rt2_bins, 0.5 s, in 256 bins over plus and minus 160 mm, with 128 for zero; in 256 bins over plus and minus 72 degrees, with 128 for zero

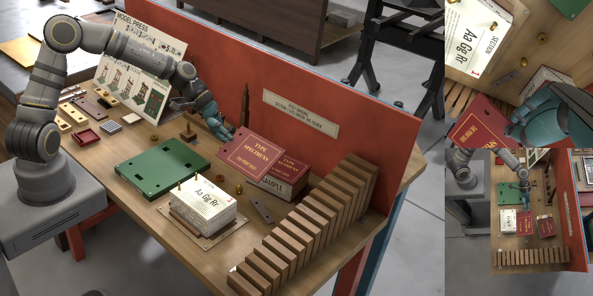R 453 -288 1079, -11 -99 -7, 38 2 -92, 0, tips 13 33 104, 17 44 105, 3 44 105. Base. Camera -235 -948 1765, 56 57 -60, 72 -69 3

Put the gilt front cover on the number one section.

0 67 167 91 133 161 127 255 128 128 128 128 128 128 128 128 128 128 128 128
